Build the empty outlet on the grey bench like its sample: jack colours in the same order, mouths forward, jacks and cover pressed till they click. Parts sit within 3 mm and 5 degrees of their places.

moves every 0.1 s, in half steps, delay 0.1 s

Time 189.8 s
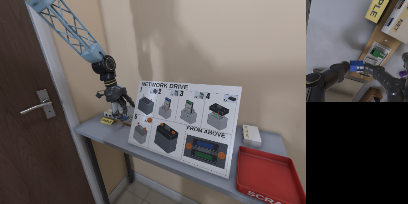C521 R457581425517599502528494596025t500474675i530602673m500522677r470606672e401430356

R564514529500546497500t500519493m500472488
R538522517500528497500t500521492m500469486r500497502
R518524506502514496500i500498501r500495502
R504522502t500522492i500498501m500468486r500496502
R500512500t500519493i500497501m500471488
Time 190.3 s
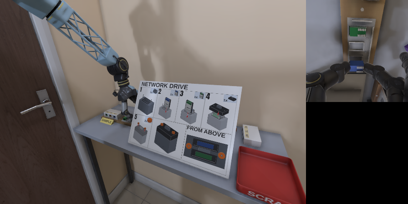C521 R466586429519598497551493585024t500475675i530597675m500522677r470599675e403441362

Rt500514495i500497501m500479492r500496502
R500500500t500509497i500497501m500486495
Ri500498501
Ri500499500
R499502498m500485495
R496504498
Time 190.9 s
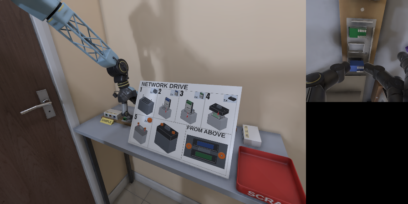C521 R467587429519598497551493586025t500474675i530593677m500523677r470596676e402442362

R496508498
R499512498
R500514500
R500514500t500510497i500501500m500483495
R500516500t500513496m500480493
